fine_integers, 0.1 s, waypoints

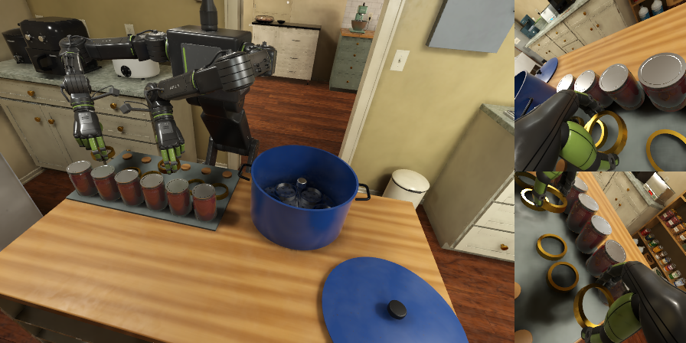R 446 -225 100, -1 0 -100, 73 68 0, 64, tips 15 6 124, 24 85 125, 6 85 125, -10 40 61, -21 40 55. L 423 23 100, 1 1 -100, -73 -68 -1, 64, tips 15 -8 125, 23 -88 126, 6 -87 125, -9 -40 61, -20 -39 55. Base. Camera 995 482 596, -77 -21 -60, -30 95 5
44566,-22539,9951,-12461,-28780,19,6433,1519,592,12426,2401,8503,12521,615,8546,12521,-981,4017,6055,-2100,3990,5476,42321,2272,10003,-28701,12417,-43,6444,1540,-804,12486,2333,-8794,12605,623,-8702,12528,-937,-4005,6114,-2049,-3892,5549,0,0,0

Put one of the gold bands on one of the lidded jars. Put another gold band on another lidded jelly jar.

48663,-22335,13787,-12419,-28750,62,5085,1617,3173,12138,2281,7143,12429,605,7182,12318,-977,4110,5654,-2124,4075,5211,46431,2527,14815,-28717,12419,-6,5013,1634,-3125,12190,2250,-7761,12617,624,-7336,12327,-1041,-4011,5909,-2049,-3892,5349,-25,41,1
